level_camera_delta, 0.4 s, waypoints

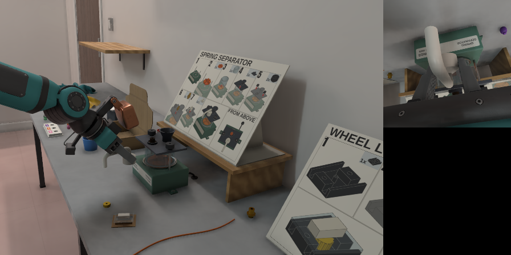R -161 363 795, 59 72 36, -53 0 85, 36. Camera 463, 2 32 95, 100 -5 0

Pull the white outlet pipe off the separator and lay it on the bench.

R493575496500500501465
